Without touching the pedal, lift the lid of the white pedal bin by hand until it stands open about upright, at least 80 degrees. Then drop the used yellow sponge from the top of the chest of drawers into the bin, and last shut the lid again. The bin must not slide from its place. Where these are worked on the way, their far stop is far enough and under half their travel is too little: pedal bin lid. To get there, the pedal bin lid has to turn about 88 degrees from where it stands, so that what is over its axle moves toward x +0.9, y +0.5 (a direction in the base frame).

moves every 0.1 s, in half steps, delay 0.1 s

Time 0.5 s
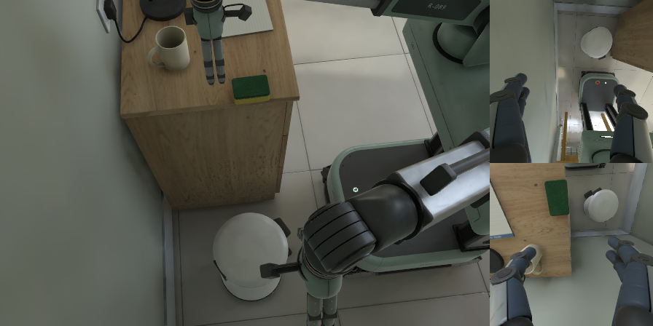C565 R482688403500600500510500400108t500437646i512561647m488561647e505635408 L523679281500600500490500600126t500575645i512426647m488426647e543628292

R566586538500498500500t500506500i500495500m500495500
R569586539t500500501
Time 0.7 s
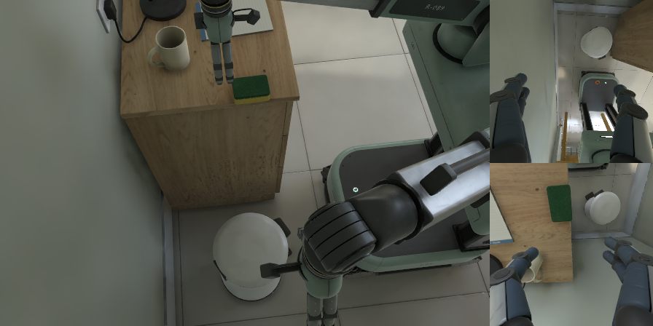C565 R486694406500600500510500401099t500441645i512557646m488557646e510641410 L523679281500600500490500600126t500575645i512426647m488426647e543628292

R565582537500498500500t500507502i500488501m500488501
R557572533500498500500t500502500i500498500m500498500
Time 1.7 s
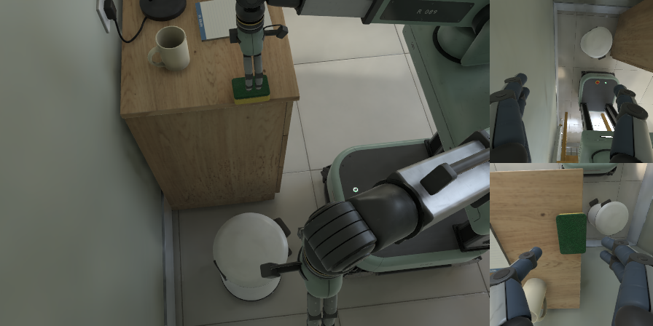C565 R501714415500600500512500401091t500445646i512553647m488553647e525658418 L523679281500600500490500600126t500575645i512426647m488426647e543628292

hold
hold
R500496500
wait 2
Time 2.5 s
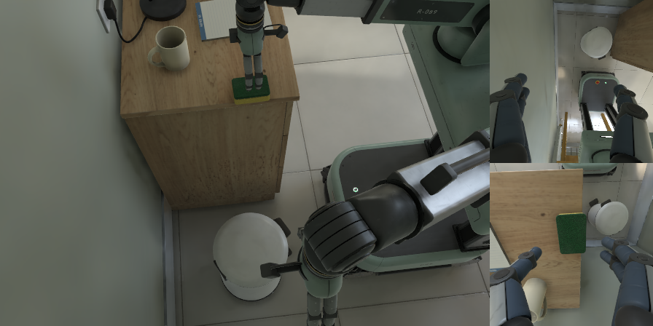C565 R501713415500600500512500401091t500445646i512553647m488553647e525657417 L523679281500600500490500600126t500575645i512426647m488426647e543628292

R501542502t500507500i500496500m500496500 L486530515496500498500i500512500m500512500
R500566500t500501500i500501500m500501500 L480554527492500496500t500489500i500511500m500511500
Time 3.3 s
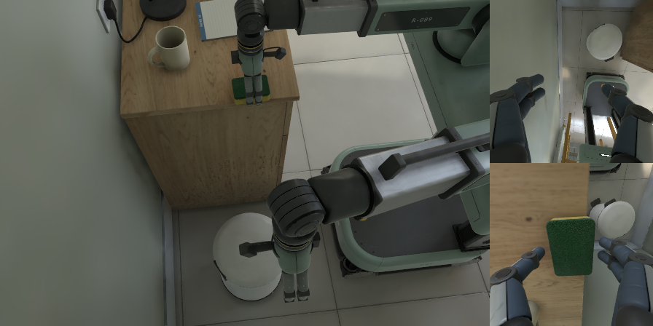C565 R501732414500600500512500401080t500451646i512549647m488549647e526672417 L516699291505599489492511599085t500555646i512453647m488453647e536644305

Rt500502500i500496500m500496500 L481594559482506496500t500491500i500503500m500503500
Rt500502500i500496500m500496500 L485594561482508499500t500494500i500501500m500501500
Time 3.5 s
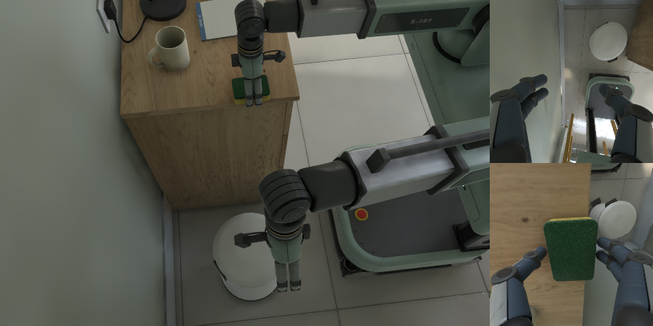C565 R501734414500600500512500401076t500453646i512546647m488546647e526674417 L514707295506599484494516598077t500550646i512456647m488456647e534651311

Rt500508500i500496500m500496500 L489594563482508499500t500501500i500504500m500504500
Rt500503500i500495500m500495500 L492592563480510500500t500499500i500501500m500501500
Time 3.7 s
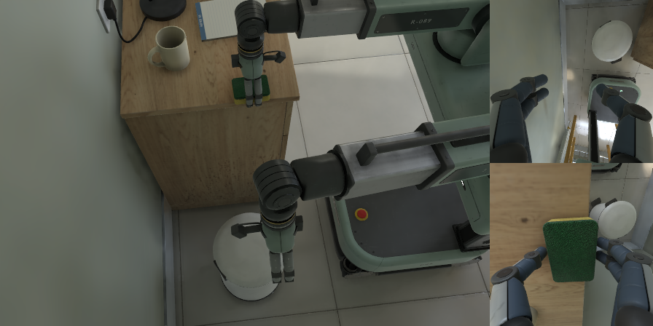C565 R501735414500600500512500401073t500454646i512544647m488544647e526675417 L513715300506597479496522598073t500547646i512457647m488457647e533658317

Rt500504500i500495500m500495500 L495592564480512500500t500497500
Rt500504500i500495500m500495500 L499590566478514501500i500502500m500502500
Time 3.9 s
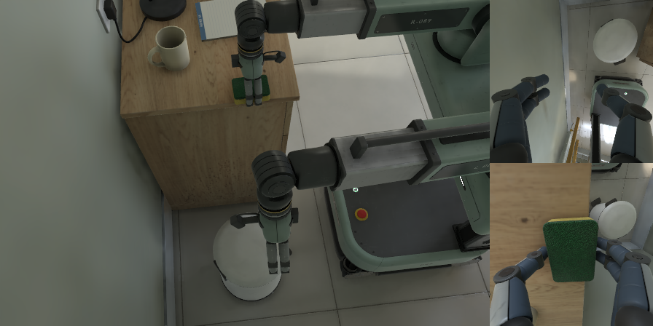C565 R501735414500600500512500401066t500458646i512541647m488541647e526675417 L512723305506596473499527596072t500547646i512458647m488458647e533665324

Ri500495500m500495500 L503590568480516503500t500497500i500499500m500499500
Rt500505500i500495500m500495500 L509588568480518503500t500498500i500502500m500502500
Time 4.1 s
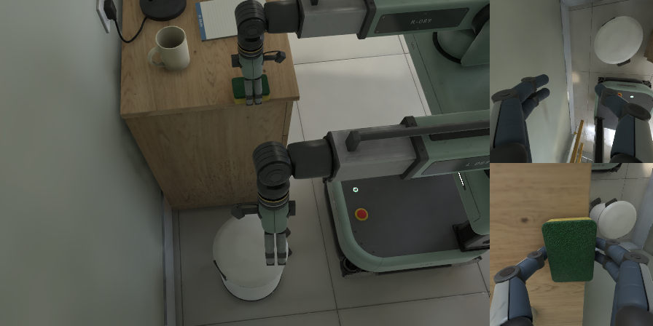C565 R501735414500600500512500401063t500459646i512539647m488539647e526675417 L512730310505594467502533594069t500545646i512459647m488459647e534672331

Rt500505500i500495500m500495500 L513588570480518503500i500499500m500499500
Ri500495500m500495500 L515588571481520504500
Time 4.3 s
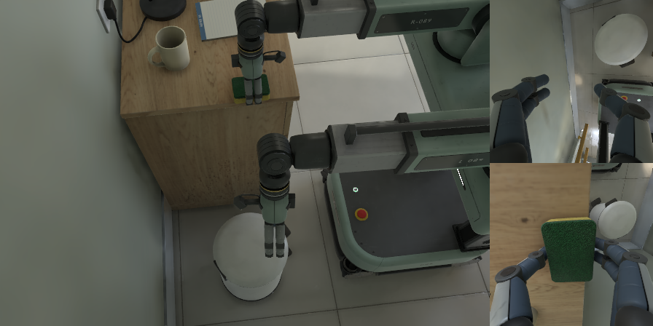C565 R501735414500600500512500401060t500461646i512537647m488537647e526675417 L513738316502592461507539592068t500544646i512459647m488459647e536679339

R500496500t500505500i500495500m500495500 L518586574479522506500
R500482500t500505499m500495499 L521584574480526507500
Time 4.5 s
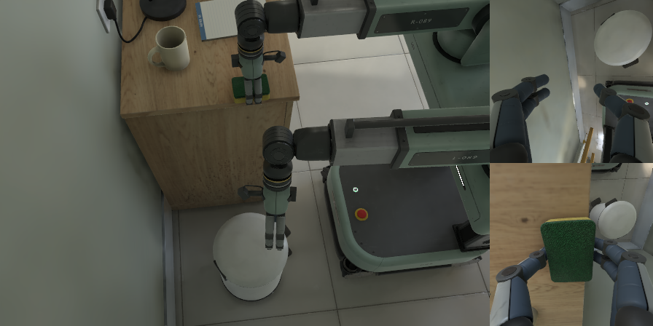C565 R501735414500600500512500401057t500462646i512536647m488536647e526675417 L514745321499590456511544589068t500543646i512458647m488458647e538686346

R500462500500498500500i500496499 L526582575480528507500
R503444500502490506500t500503499i500497499m500497499 L531580574483530508500
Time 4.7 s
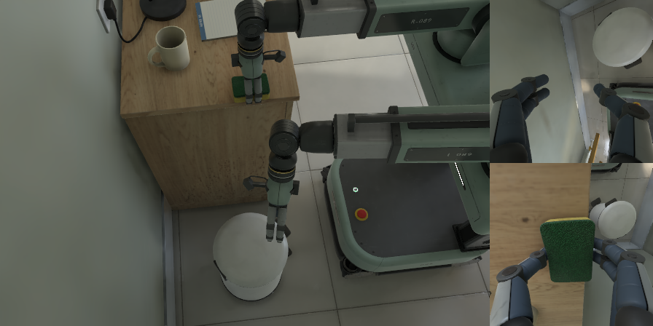C565 R501733414500600500512500401055t500463646i512535647m488535647e526674417 L515752327494587451517550585068t500543646i512458647m488458647e542693353

R503436500502482513500t500506499i500495499m500495499 L533576575483532508500
R503440500503474520500t500510499i500492499m500493499 L536574575484532509500
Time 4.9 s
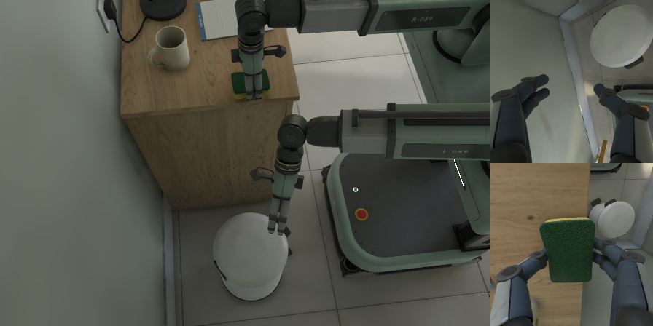C565 R501730415499600500513500401054t500463645i512534647m488534647e526671417 L517757332489585448521553582068t500543646i512458647m488458647e548700360

R503452500502470523500 L538570574486534508500
R503464500504468525500t500509499i500492499m500493499 L541566572489536508500
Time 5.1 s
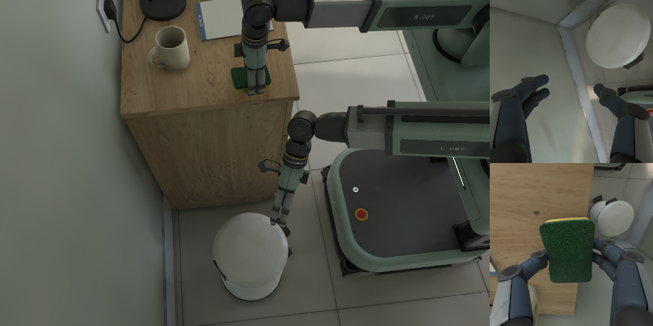C565 R501724415492600501522502402050t500465645i512532647m488533646e529667417 L520765340481581444529559576068t500543646i512458647m488458647e553706366

R503474500505466526500t500509498i500492499m500492499 L543562568490536507500
R503480500505466526500i500493499 L544554562492534506500
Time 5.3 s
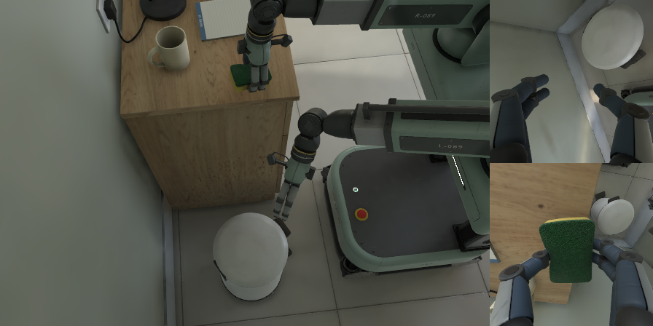C565 R501721415485599500530505405047t500467645i512531647m488531646e534665417 L523770345473578444535562570068t500543646i512458647m488458647e560712371

R503484500503466528500t500506499i500495499m500495499 L541546555492530506500
R503488500504468525500t500504500m500496500 L532536543495524504500
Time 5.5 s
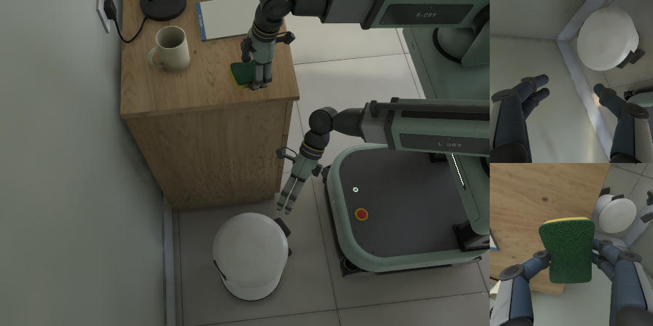C565 R501720415478598500539509408044t500469645i512530647m488530646e538664418 L527775351466576445540565565068t500543646i512458647m488458647e567716375

R503490500502470523500t500502500i500497500m500497500 L527526532498520504500
R503492500503476520500t500502500i500498500m500498500 L517516520
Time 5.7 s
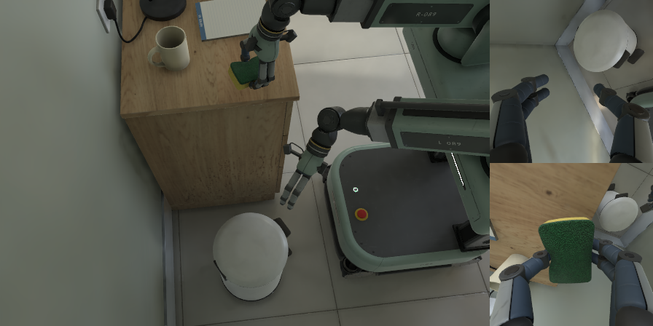C565 R501719415471596498547513412045t500468645i512529647m488530647e543664419 L529778354462575446544566561068t500543646i512458647m488458647e572720378

R503494500502480516500
Rt500502500i500498500
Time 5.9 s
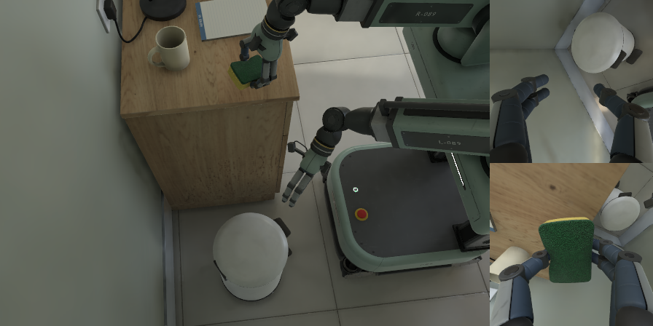C565 R501718415466594497552516416047t500466646i512530647m488531647e546665419 L531779356459574447545567559068t500543646i512458647m488458647e575721378

R500498500501492504500m500498500
hold
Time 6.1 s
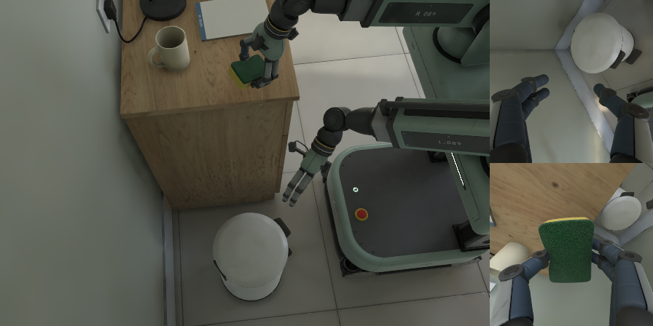C565 R502718415463593496554518418048t500465646i512531647m488531647e548665420 L531779356459574447545567559068t500543646i512458647m488458647e575721379

Ri500498499
hold
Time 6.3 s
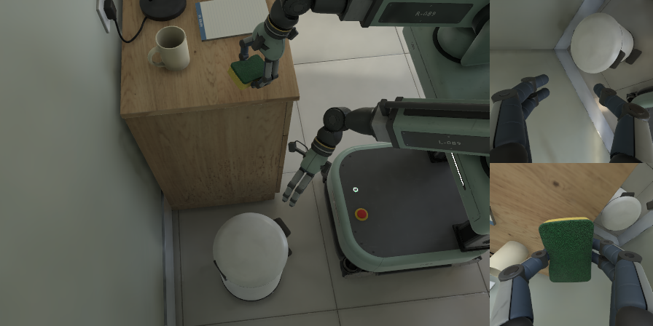C565 R501718415463593496555518419049t500465646i512531647m488531647e548665420 L531779356459575447545567559068t500543646i512458647m488458647e575721379

hold
Rt500504499i500496499
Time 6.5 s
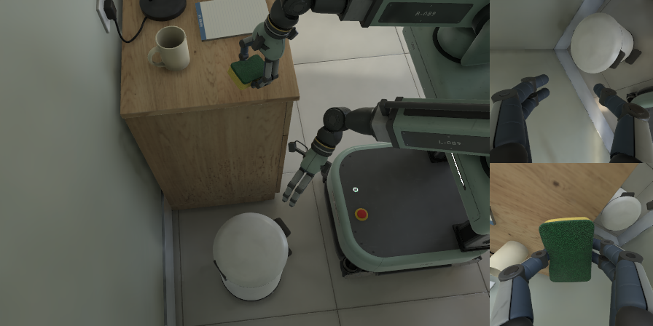C565 R501718415463593496555518419050t500465646i512532647m488532647e548665420 L531779356459575447545567559068t500543646i512458647m488458647e575721379

Rt500506499i500495499m500495499
Rt500507499 L500500500
Rt500507499i500494499m500494499 L500504500
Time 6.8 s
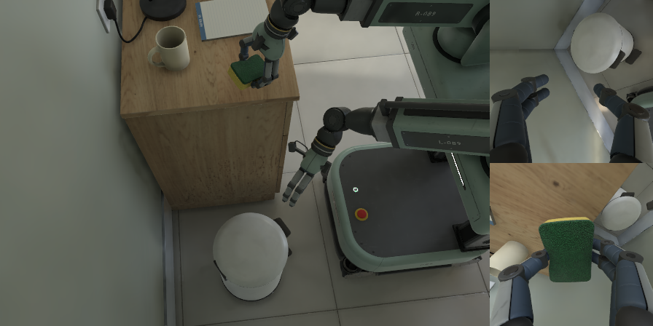C565 R501718415463593496555518419049t500465646i512531647m488532647e548665420 L531779356459575447545567559068t500543646i512458647m488458647e575721379

R500498500i500495499m500495499e500502500 L500508500e500510500
Rt500505499m500496499 L499512498
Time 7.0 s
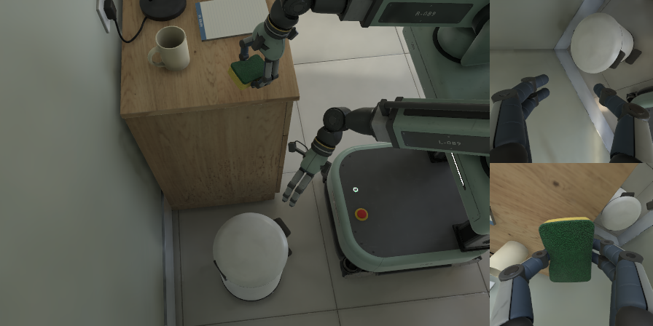C565 R501718415463593496555518419048t500466646i512531647m488531647e548665420 L531779356459575447545567559068t500543646i512458647m488458647e575721379

Rt500504499i500497499m500497499e500504500 L499516498e500518500
R500496500t500503500i500498500e500502500 L500518500e500520500
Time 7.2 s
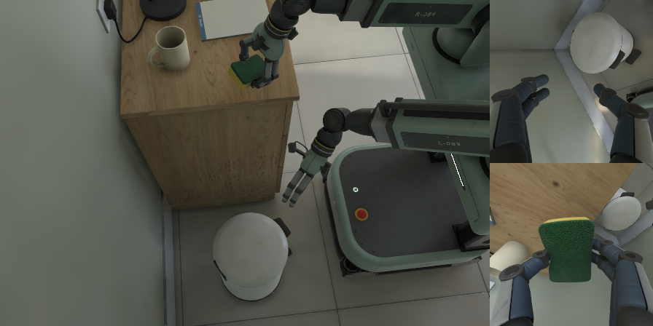C565 R501718415463593496555518419047t500466646i512530646m488530647e548666420 L531780356459575447545567559068t500543646i512458647m488458647e575723379

Rm500498500e500504500 L500524500e500526500
Re500506500 L500528500e501530502
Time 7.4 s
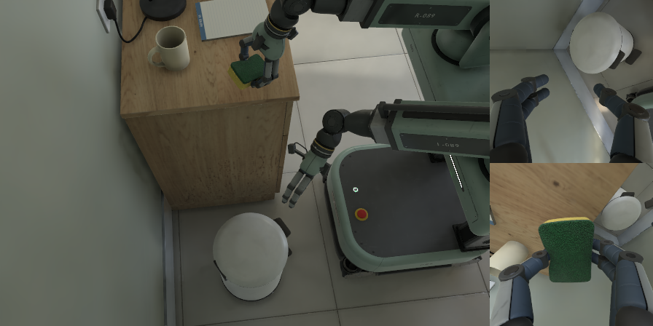C565 R501718415463593495555518419048t500466646i512531646m488531647e548666420 L531781356459575447545567559068t500543646i512458647m488458647e575724378

R499496498t500504499m500497500e497504500 L500532500e501534502
Rt500505499i500496499m500496499e499506498 L500536500e500538500
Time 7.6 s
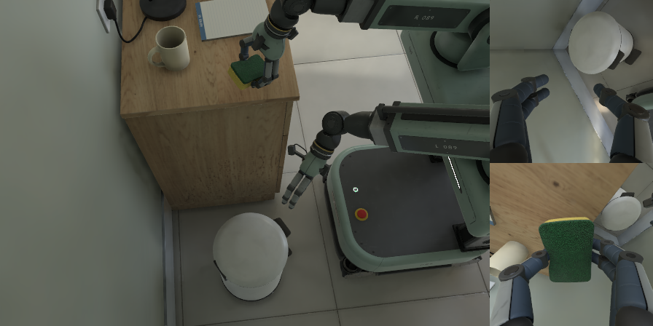C565 R501718415463593496555518419049t500465646i512532647m488532647e548666420 L531784356459575447545567559068t500543646i512458647m488458647e575726379

Re499508498 L500540500e501540502
R500498500t500506499i500495499m500495499e500510500 L500544500e501544502
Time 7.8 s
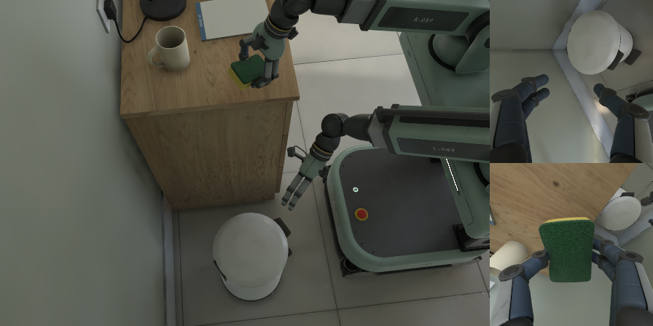C565 R501718415463593495555518419049t500465646i512532647m488532647e548667420 L531787356459575447545567559068t500543646i512458647m488458647e575729379

Re498508501 L500546500e500546500
Re498508501 L500548500e500550500
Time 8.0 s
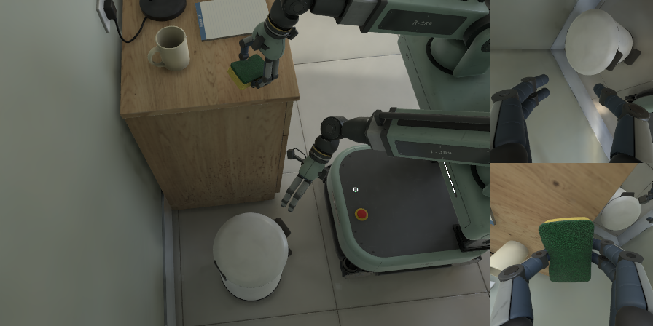C565 R501718415463593496555518419048t500466646i512531646m488531647e548667420 L531791356459575447545567559068t500543646i512458647m488458647e575733379

Rt500505499e497510500 L500550500e500552500
Re497512500 L500554500e500556500
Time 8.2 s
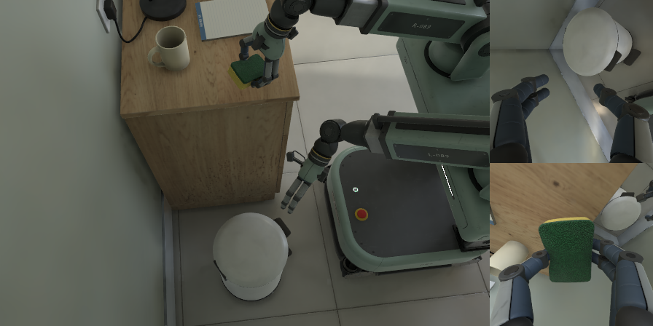C565 R501718415463593495555518419048t500466646i512531646m488531647e548668420 L531795356459575447545567559068t500543646i512458647m488458647e575737379

Ri500497500m500497500e497510500 L500554500e500556500
Rt500504500e497510500 L500556500e500558500
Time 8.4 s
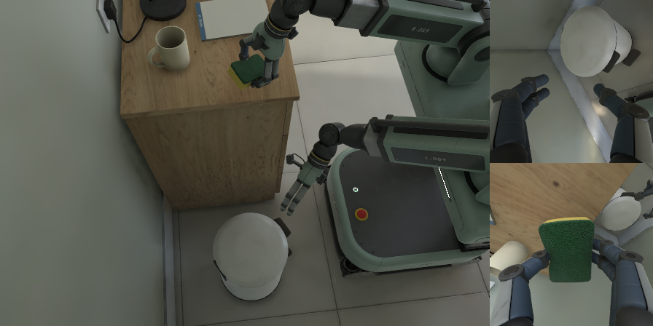C565 R501718415463593495555518419048t500466646i512531646m488531647e547669420 L531799356459575447545567559068t500543646i512458647m488458647e575741379

Re497510500 L500558500e500560500
Re497510500 L500560500e500562500
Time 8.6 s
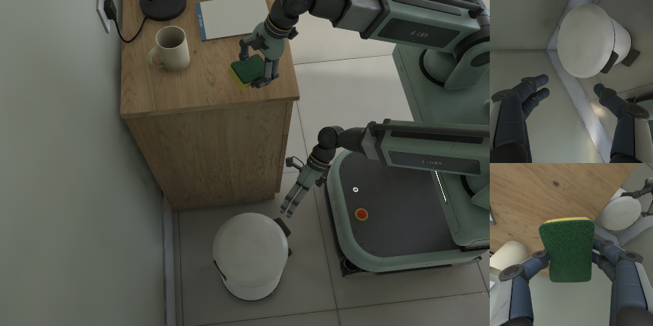C565 R501718415463593495555518419048t500466646i512531647m488532647e547670420 L531804356459575447545567559068t500543646i512458647m488458647e575746379

Rt500504499e497510500 L500560500e500562500
Rt500503499e496510498 L500560500e500562500
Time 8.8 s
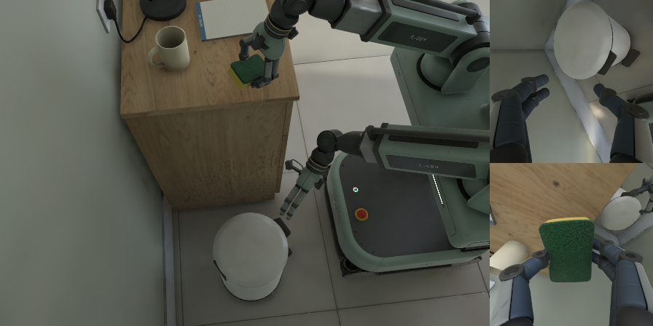C565 R501718415463593495555518419049t500466646i512532647m488532647e547671420 L531809356459575447545567559068t500543646i512458647m488458647e575751379

Ri500497499m500497499e496510498 L500560500e500562500
Re496510498 L499560498e500562500
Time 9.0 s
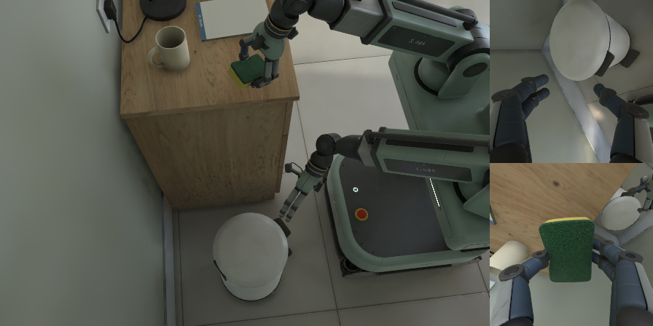C565 R501718415463593496555518419049t500465646i512532647m488532647e546672420 L531814356459575447545567559068t500543646i512458647m488458647e575756379

Rt500507499i500495499m500495499e494510499 L499560498e500562500
Rt500509499i500493499m500493499e496510501 L500560500e500560500
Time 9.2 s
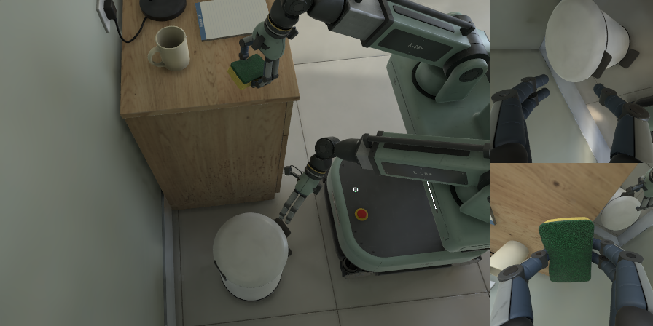C565 R501718415463593496555518419050t500465646i512532647m488532647e546673420 L531819356459575447545567559068t500543646i512458647m488458647e575761379

Rt500511498i500492499m500492499e494510499 L500558500e500560500
Rt500509498e497508500 L500556500e500558500
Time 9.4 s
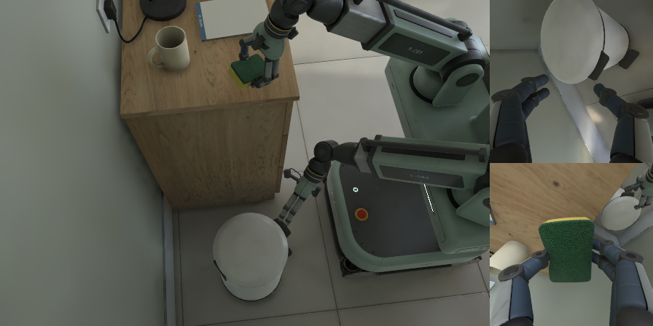C565 R501718415463593496555518419048t500466646i512531647m488531647e545673420 L531824356459575447545567559068t500543646i512458647m488458647e575766379

Rt500506499i500495499m500495499e496508498 L500554500e502556499
Rt500504499i500496499m500496499e497508500 L500552500e500552500
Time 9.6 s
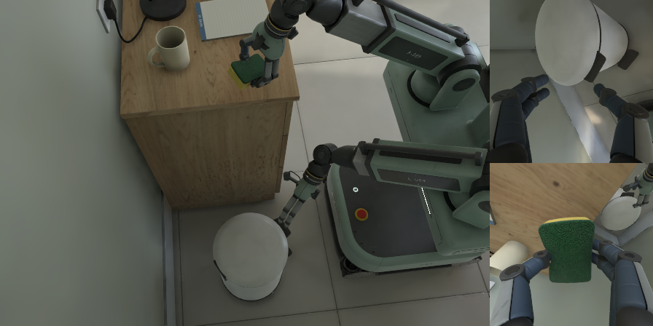C565 R501718415463593495555518419044t500468645i512529647m488529647e545674420 L531829356459575447545567559068t500543646i512458647m488458647e575771379

Rt500503500i500497500m500497500e496506498 L502550499e500550500
Rt500502500i500498500m500498500e497508500 L500548500e500548500
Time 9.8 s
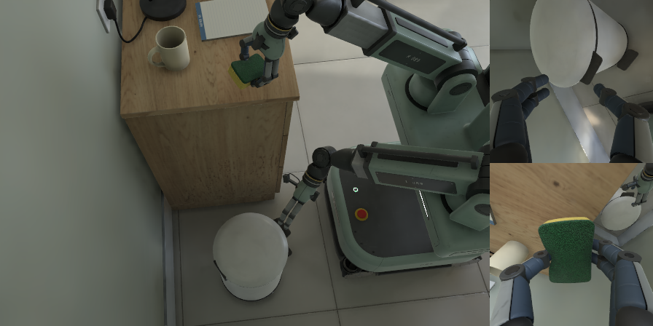C565 R501717415463593496555518419044t500468645i512529647m488529647e545674420 L531833356459575447545567559068t500543646i512458647m488458647e575775379

R500500500e497508500 L500544500e500544500
Re497506500 L500540500e501542502
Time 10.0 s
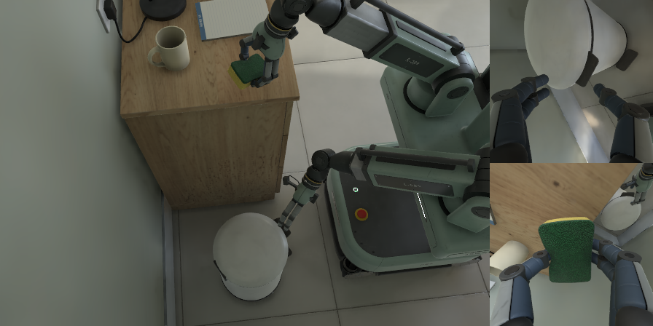C565 R501717415463593496555518419046t500467646i512530647m488530647e544675420 L531837356459575447545567559068t500543646i512458647m488458647e575779379

Rt500503499i500498499m500498499e497506500 L500536500e500536500
Re497504500 L500532500e501534502
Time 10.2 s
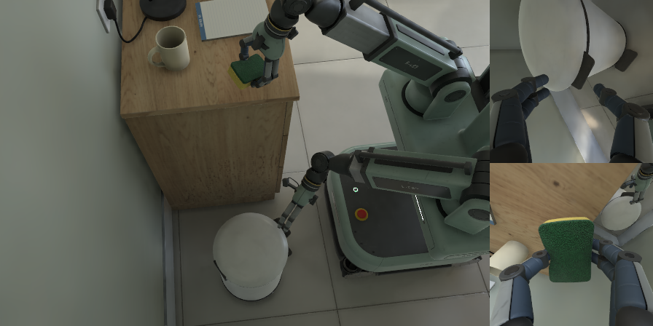C565 R501718415463593496555518419047t500466646i512530647m488530647e544676420 L531841356459575447545567559068t500543646i512458647m488458647e575783379

Re497504500 L500530500e500532500
Re497504500 L500526500e500528500
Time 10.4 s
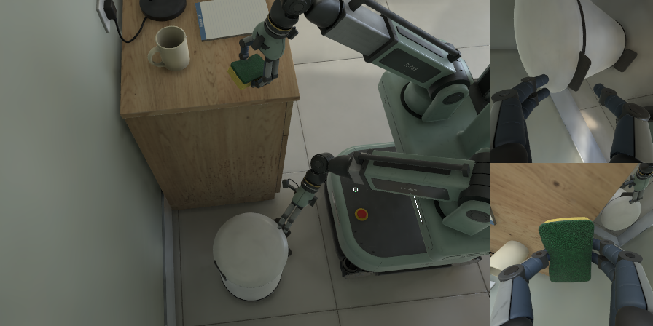C565 R501718415463593496555518419049t500466646i512531647m488531647e544676420 L531844356459575447545567559068t500543646i512458647m488458647e575786379

Rt500507499i500495499m500495499e497504500 L500522500e501524502
R500502500t500509499i500493499m500493499 L500518500
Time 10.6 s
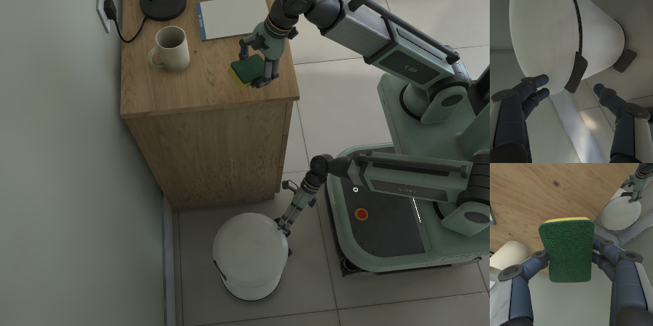C565 R501718415463593496555518419049t500465646i512531647m488531647e544676420 L531846356459575447545567559068t500543646i512458647m488458647e575788379

Re500504500 L500514500e500516500
Rt500507499
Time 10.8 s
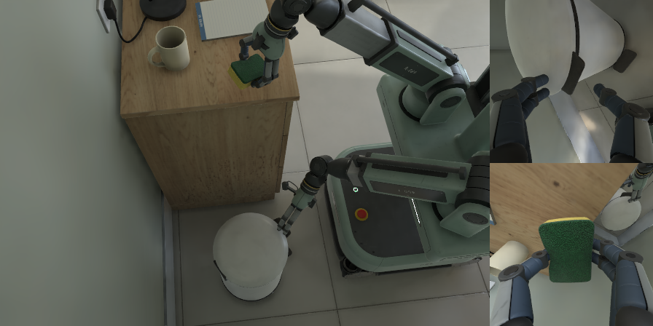C565 R501718415463593496555518419047t500467646i512531647m488531647e543676420 L531848356459575447545567559068t500543646i512458647m488458647e575790379

Rt500505499i500496499m500496499
R499498498t500503500i500497500
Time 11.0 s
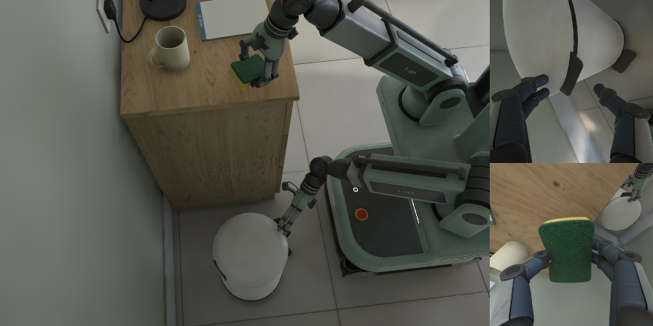C565 R501718415463593496555518419045t500468646i512529647m488530647e543677420 L531849356459575447545567559068t500543646i512458647m488458647e575791379

Rm500497500
Rt500503500i500498500m500498500
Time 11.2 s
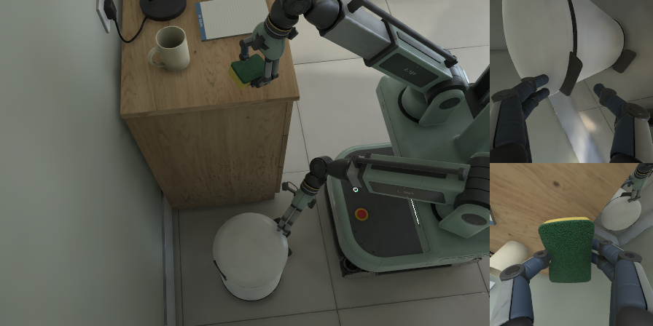C565 R501718415463593496555518419045t500468646i512530647m488530647e543677420 L531849356459575447545567559068t500543646i512458647m488458647e575791379

hold
Rt500503499
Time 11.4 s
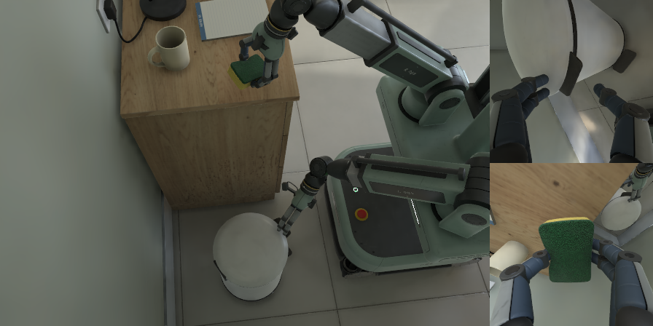C565 R501718415463593496555518419047t500467646i512530647m488530647e543677420 L531849356459575447545567559068t500543646i512458647m488458647e575791379

hold
Rt500503499 L494500495
Ri500498499 L481498484
L469498476
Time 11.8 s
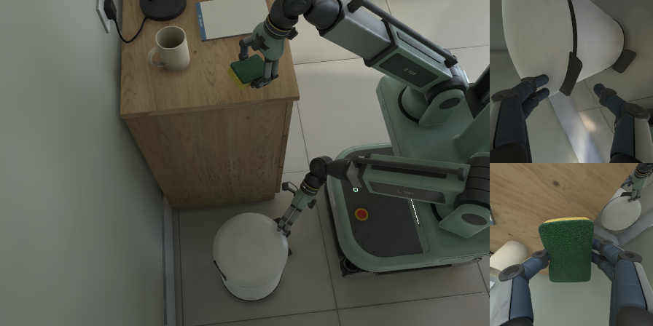C565 R501718415463593496555518419049t500465646i512531647m488531647e543677420 L531849356459575447545567559068t500543646i512458647m488458647e575791378

L463496470
Rt500505499i500496499 L465496474
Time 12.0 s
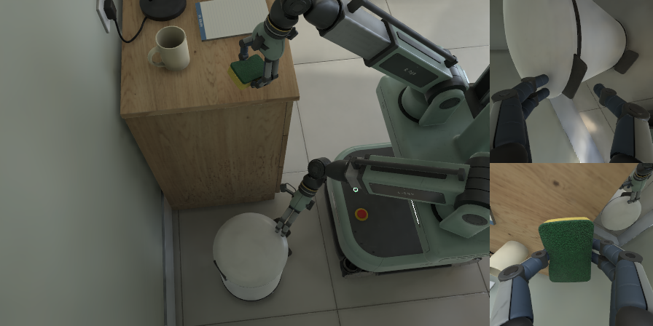C565 R501718415463593495555518419049t500465646i512531647m488531647e543677420 L528849354459575448545567559068t500543646i512458647m488458647e573791377

Rt500507499i500495499m500496499 L470496477
Rm500495499 L478486487499502498500t500498500i500502500m500502500
